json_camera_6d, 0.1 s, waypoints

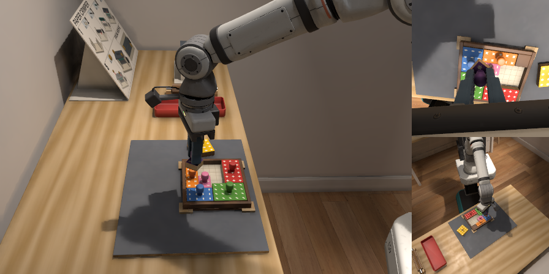R -24 39 861, -5 83 55, -29 -54 79, 16. Camera 639, 4 -83 -55
{"arm": {"position": [-0.024, 0.039, 0.861], "rotation": [-0.955, 0.125, -0.269, -0.293, -0.538, 0.791], "gripper": 0.016}}

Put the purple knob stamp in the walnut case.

{"arm": {"position": [0.017, 0.027, 0.889], "rotation": [-0.860, 0.252, -0.444, -0.510, -0.491, 0.706], "gripper": 0.001}}
